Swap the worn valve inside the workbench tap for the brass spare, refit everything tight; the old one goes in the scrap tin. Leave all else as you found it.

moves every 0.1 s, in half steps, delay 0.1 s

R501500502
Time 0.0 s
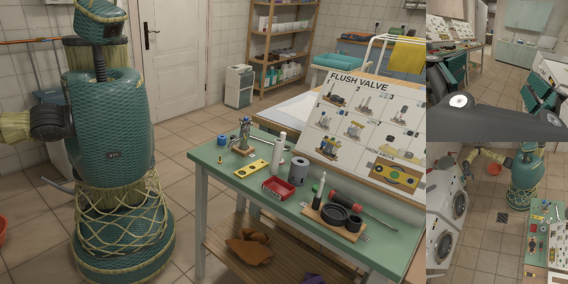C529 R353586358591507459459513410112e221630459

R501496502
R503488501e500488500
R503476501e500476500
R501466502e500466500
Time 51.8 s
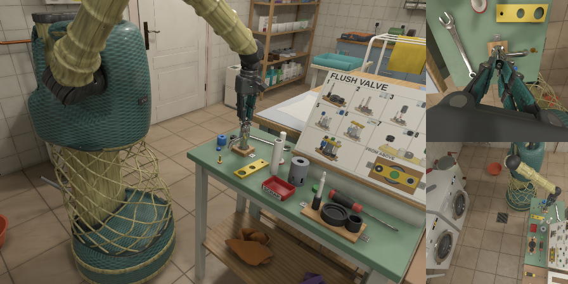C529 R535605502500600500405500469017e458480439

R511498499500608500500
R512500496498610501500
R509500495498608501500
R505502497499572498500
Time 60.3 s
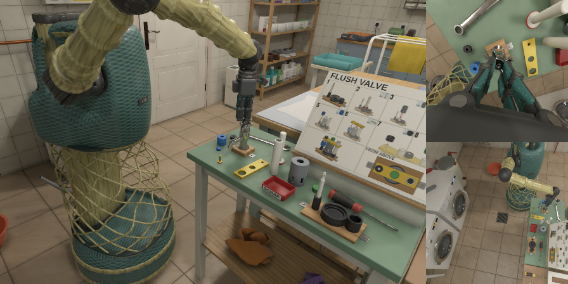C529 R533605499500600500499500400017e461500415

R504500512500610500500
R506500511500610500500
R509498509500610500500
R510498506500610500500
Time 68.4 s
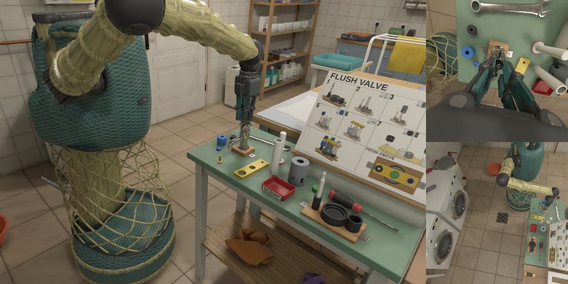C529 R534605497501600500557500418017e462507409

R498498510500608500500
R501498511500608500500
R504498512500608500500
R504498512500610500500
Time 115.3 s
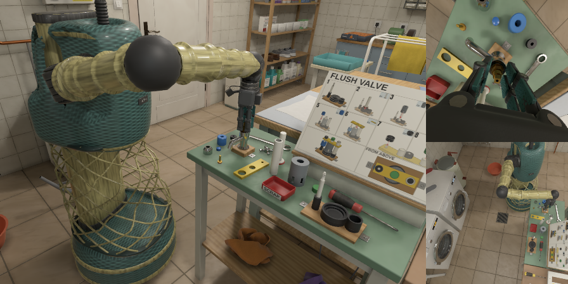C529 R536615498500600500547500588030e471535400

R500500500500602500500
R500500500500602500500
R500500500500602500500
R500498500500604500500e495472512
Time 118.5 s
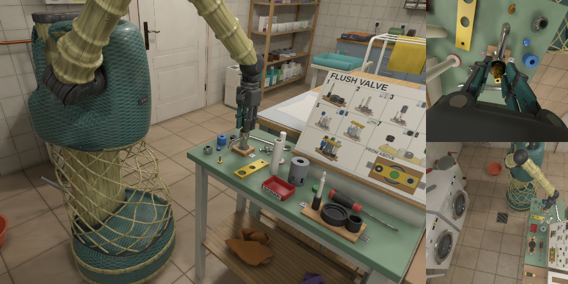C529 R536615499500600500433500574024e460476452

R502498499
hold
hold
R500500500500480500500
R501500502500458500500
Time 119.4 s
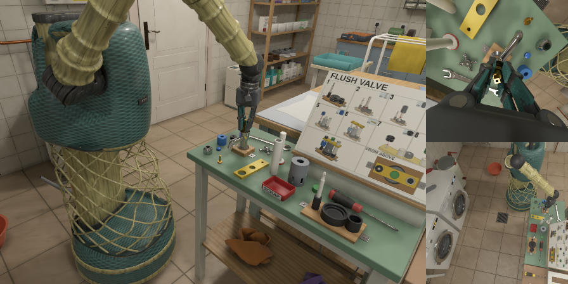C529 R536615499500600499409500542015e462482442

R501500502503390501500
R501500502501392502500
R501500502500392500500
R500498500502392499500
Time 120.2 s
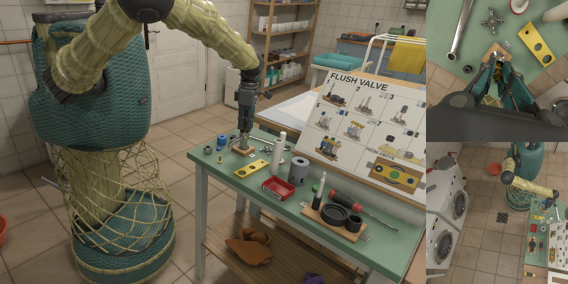C529 R536615499500600500473500404015e467505416

R500498500503392501500
R500498500501392502500
R500498500500392500500
R501498502500392500500
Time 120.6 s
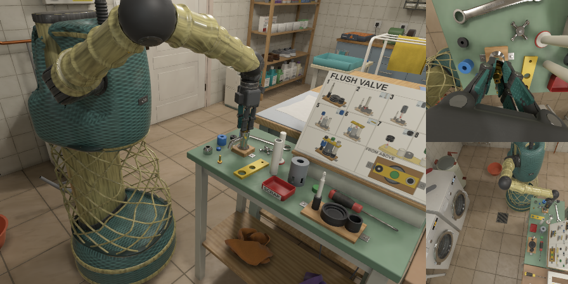C529 R536615499500600500551500414015e468515409

R500498500500394500500
R500498500502396499500
R500498500501396502500
R500498500500396500500
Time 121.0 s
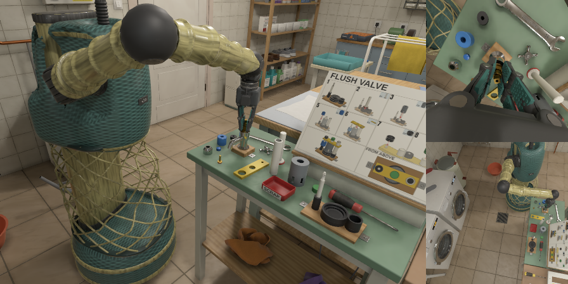C529 R536615499501600500597499477015e469524404

R500498500500398500500
R500498500500398500500
R500498500500396500500
R500498500500396500500
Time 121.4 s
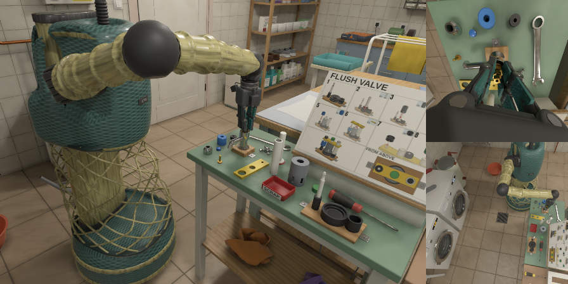C529 R536615499500600500586500551015e470530401

R500498500500396500500
R500498500500398500500
R500498500500398500500e504534491
R500498500500396500500
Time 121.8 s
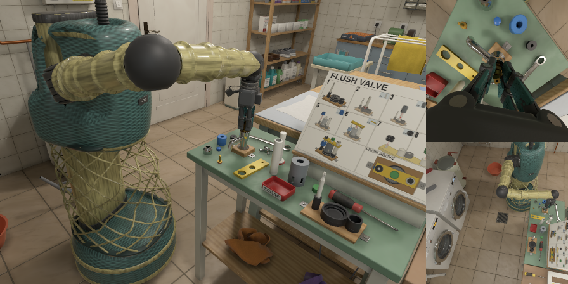C529 R536615499500600500534500594015e471536399

R500498500500396500500
R500500500500398500500
R500500500500414500500
R500500500500452500500
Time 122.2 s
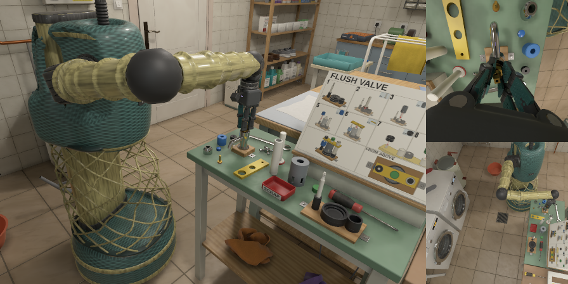C529 R536615499500600500450500587015e472542398

hold
hold
R500500500500500500515
hold
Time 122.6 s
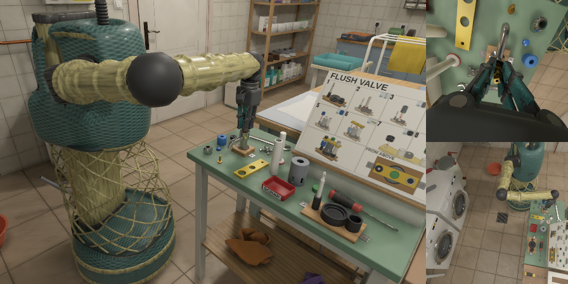C529 R536614499500600500433500574015e472544397

hold
hold
R499498503500502500500
R499498503500516500500
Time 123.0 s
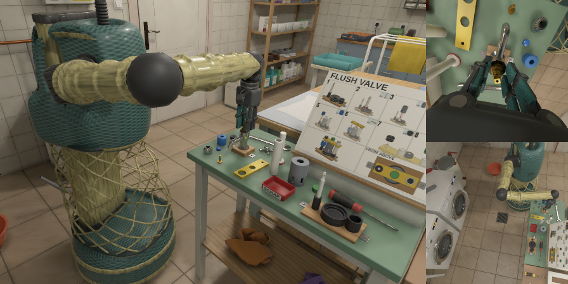C529 R536615499500600500433500574030e472544397

R500500500500536500500
R500500500500564500500
R500500500500588500500e500488504
R501498502500598500500
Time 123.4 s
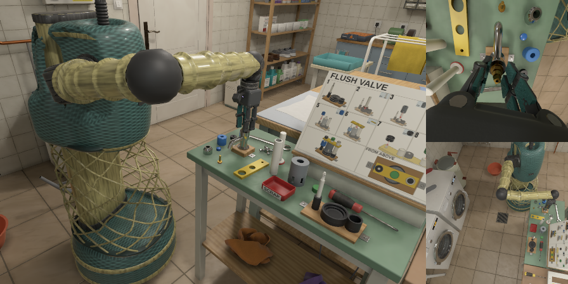C529 R536615499500600500456500590030e472541398

R500500500500602500500
R500500500500604500500
R499498503500604500500
R498498501500602500500
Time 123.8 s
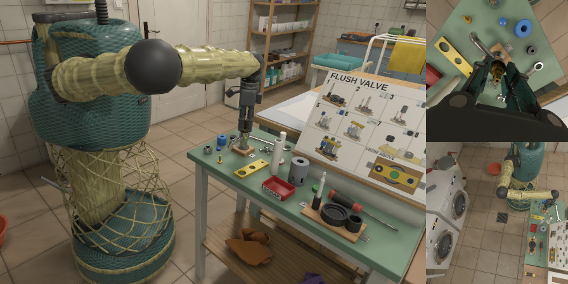C529 R536615499500600500530500596030e471537399

R500498500500602500500
R500500500500602500500
R501500502500604500500
R500500500500604500500e496474509
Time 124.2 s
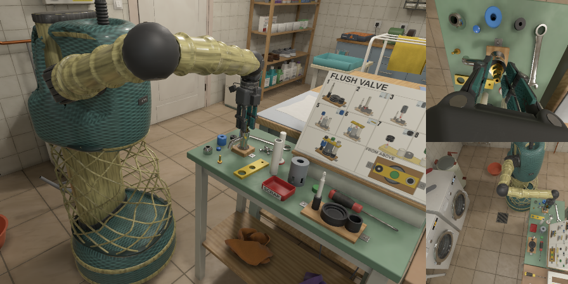C529 R536614499500600500588500548030e470530402

R500498500500602500500
R500498500500602500500
R501498502500606500500
R499500503500608500500
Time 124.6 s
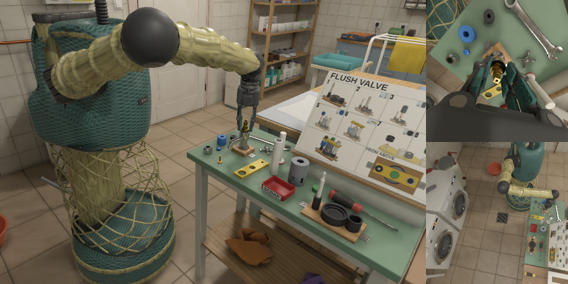C529 R536614499500600500596500473030e469523405

R498500501500608500500
R499498498500608500500
R500498500500608500500
R501500502500608500500
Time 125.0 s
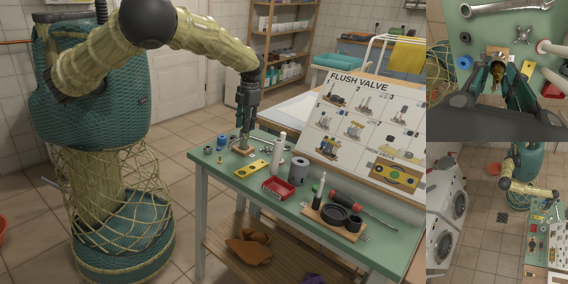C529 R536615499500600500546500411030e468514409

R500500500500608500500
R500498500500608500500
R498498501500608500500
R501498502498608501500
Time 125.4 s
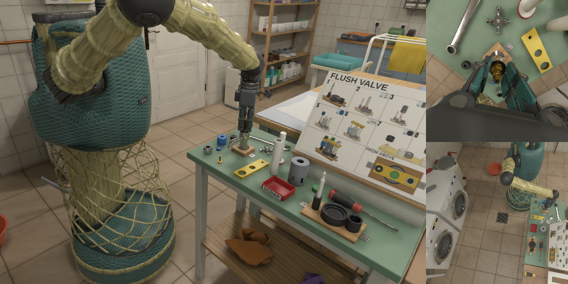C529 R536615499500600500467500406030e466504416

R501498502498606501500
R500498500499608498500
R498500501499608498500
R498500501500608500500
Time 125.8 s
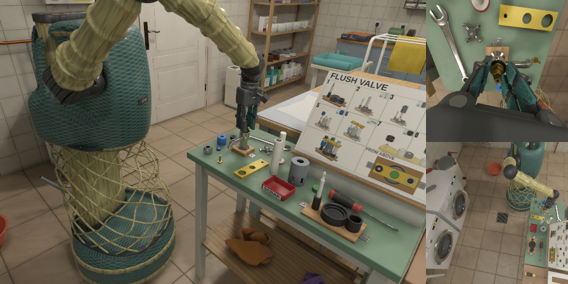C529 R536615499500600500409500459030e464493427

R500500500500608500500
R500498500500606500500
R498498501500604500500
R501498502500592500500e489460578
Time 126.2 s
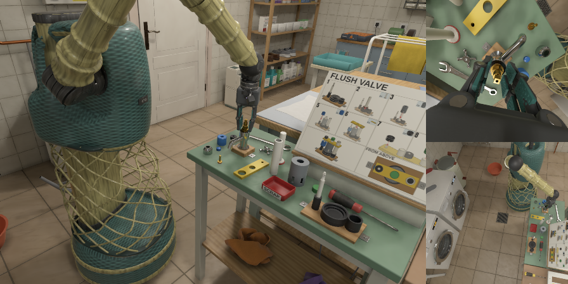C529 R536615499500600500408500538030e462482442

R501500502500556500500
R500500500
hold
hold
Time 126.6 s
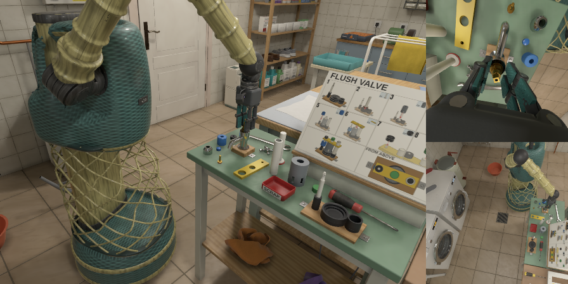C529 R536615499500600500433500574030e460476452

R499498503500500500470
hold
R500500500
hold
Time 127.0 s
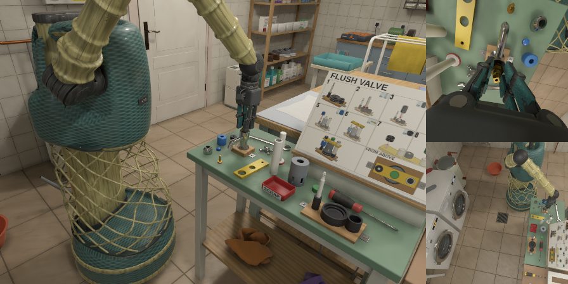C529 R536615499500600500433500574016e460476452

hold
hold
R501500502500480500500
R501500502498456501500
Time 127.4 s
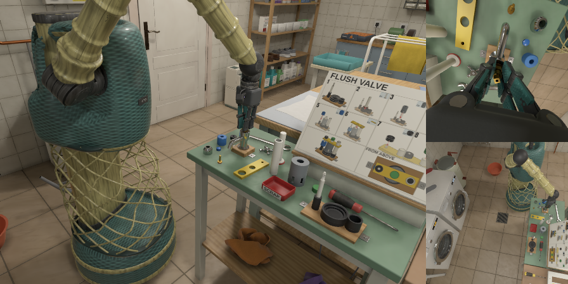C529 R536615499500600500432500573015e460476452

R500500500500428500500
R500500500501404502500
R500500500501394502500
R500500500503392501500
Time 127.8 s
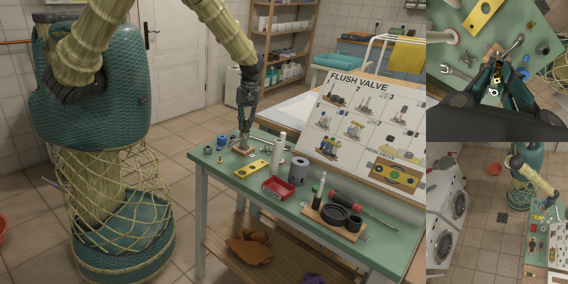C529 R536615499500600499403500523015e462482442

R500500500503390501500
R500498500503392501500
R500498500503392501500
R500500500500392500500e508548451
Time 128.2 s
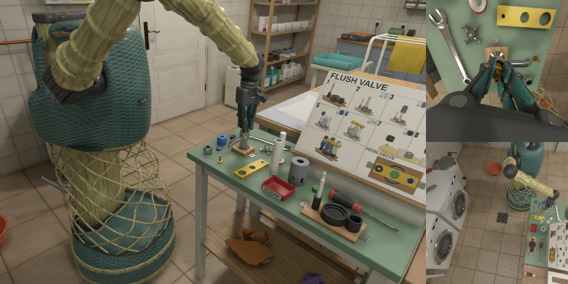C529 R536614499500600500417500445015e464494426

R500500500500392500500
R500500500500392500500
R500500500503392501500
R500500500501392502500
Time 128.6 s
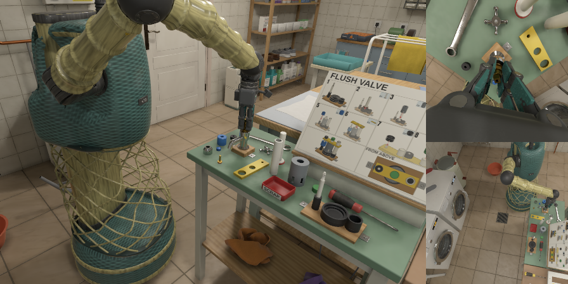C529 R536614499500600500483500402015e466504416

R500500500500392500500
R500500500502392499500
R500500500500392500500
R500498500500392500500
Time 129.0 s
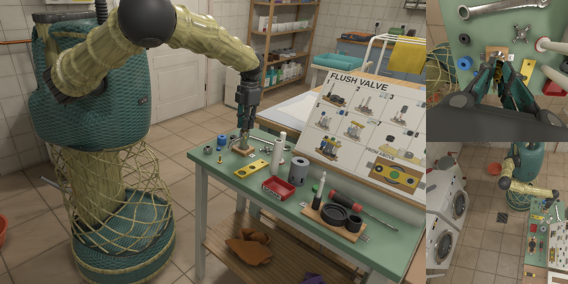C529 R536614499501600500560500420015e468515409

R500498500501394502500
R500498500500396500500
R500498500500396500500
R500498500501398502500
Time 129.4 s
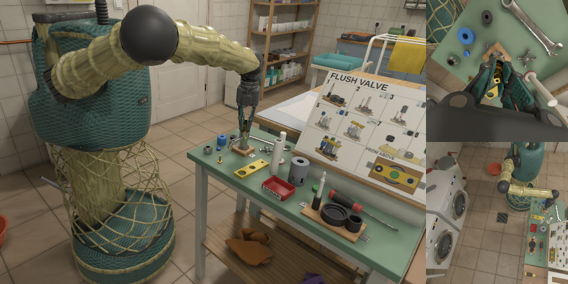C529 R536614499501600500599499487015e469523404

R500498500500398500500
R500498500500396500500
R500500500500396500500
R500500500500396500500
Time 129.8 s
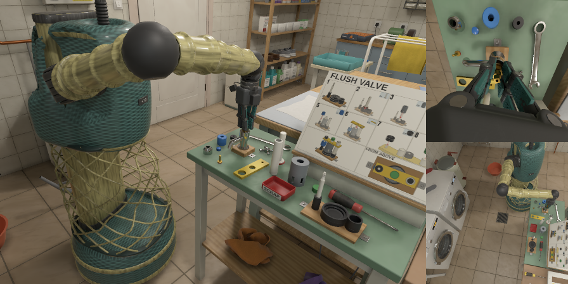C529 R536614499500600500580500560015e470530401

R500500500500398500500e506534490
R500500500500398500500
R500500500500396500500
R500500500500396500500
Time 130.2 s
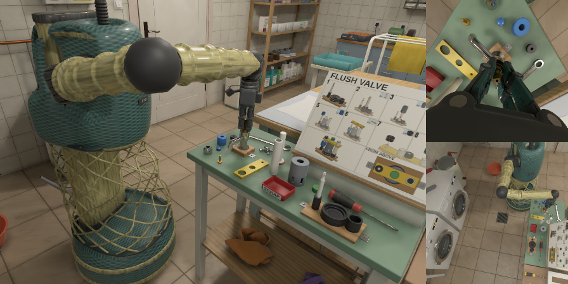C529 R536614499500600500516500599015e471537399

R500500500500398500500
R500500500500398500500e503528494
R500498500500412500500
R500496500500452500500
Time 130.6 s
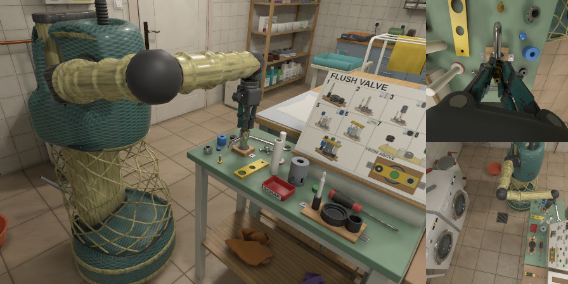C529 R536614499500600500443500582015e472542398

R500494500500486500500
hold
hold
R499498503
hold
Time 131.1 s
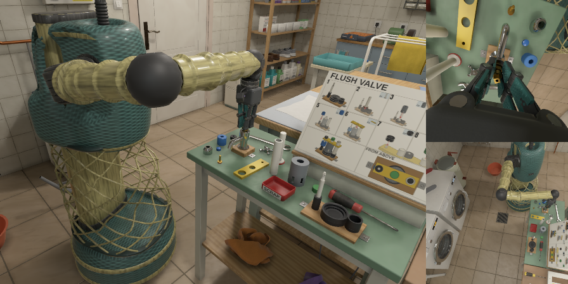C529 R536613498500600500433500574015e472543397

hold
R500490500
R500482500
R500472500
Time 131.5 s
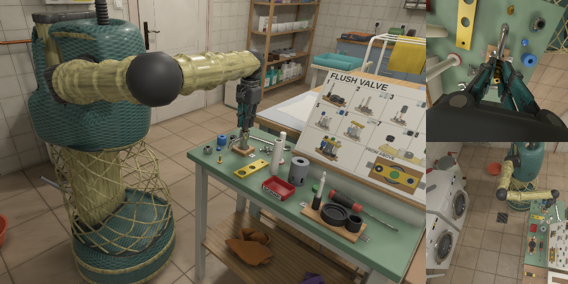C529 R536612499500600500433500574015e472543397

R502470504500506500500
R504478516500528500500
R507492530498556501500
R511506539498580501500
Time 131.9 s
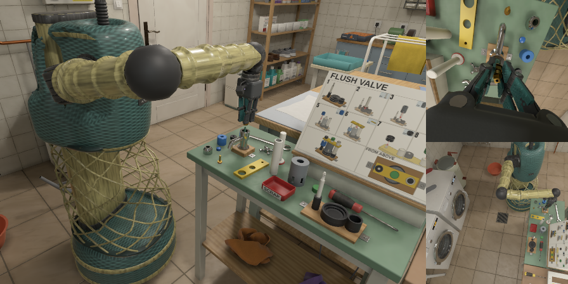C529 R536607500500600501440500580015e472539399

R512516541500592500500e527488535
R510522537500598500500e523488531
R510524533502600499500
R507524530502602499500
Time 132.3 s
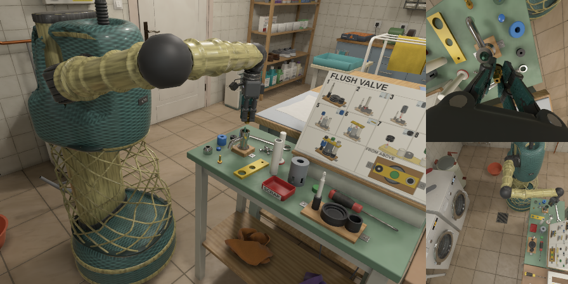C529 R539610508500600500502500600015e477535407

R507526526500602500500
R505530522500600500500
R506530520499600498500
R504532516499600498500
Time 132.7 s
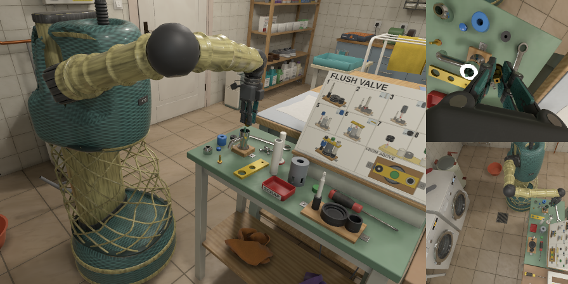C529 R540616514500600500570500571015e481531413

R503534514500600500500
R504538512502602499500
R502542508500602500500
R501548506500596500500
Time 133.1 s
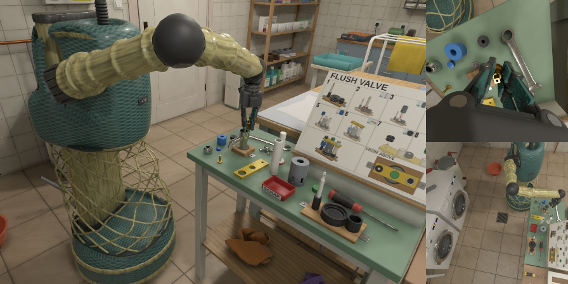C529 R541624517500600500600500503015e483527419

R500554504500586500500
R501548502500554500500
R500538500e511518503
R500520500e505516497
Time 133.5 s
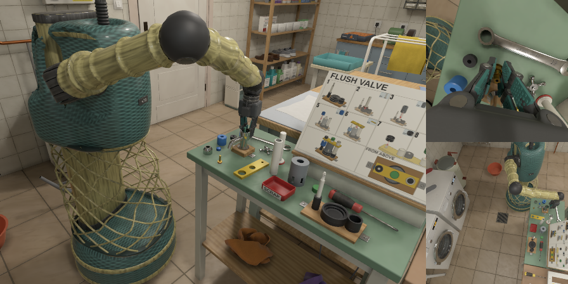C529 R541634518500600500586500449015e486527424

hold
R500502500499500498500
hold
R500502500500500500500
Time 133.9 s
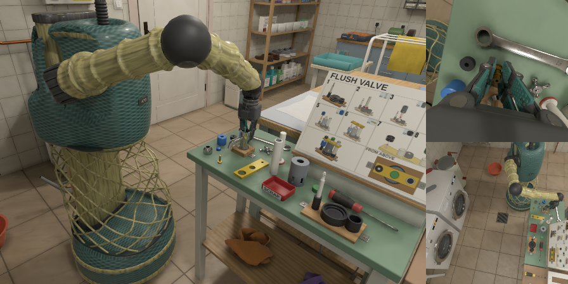C529 R541637518500600500584500446015e486528424

R500502500500500500521
hold
hold
hold
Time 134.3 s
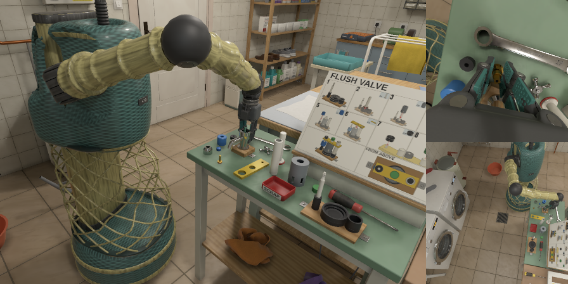C529 R541638518500600500584500445032e487529424

R500496500
R500482500
R500468500
R498454501
